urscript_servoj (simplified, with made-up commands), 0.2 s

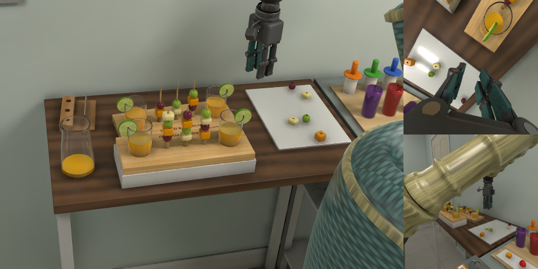R joints 137 43 43 106 -60 -72 -45, 715 -256 139, 0 0 -100, 100 -1 0, 32. Torso joints 539. Base. Camera -300 770 955, 62 -51 -59, -60 -80 7
servoj([2.3909, 0.7453, 0.7445, 1.8470, -1.0492, -1.2586, -0.7922])
rq_move(182)
set_torso([0.539])
set_base([0.000, 0.000, 0.0000])

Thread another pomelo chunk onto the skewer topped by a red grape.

servoj([2.4036, 0.8268, 0.7037, 1.8749, -1.1000, -1.2662, -0.8731])
set_base([0.000, 0.000, -0.0002])
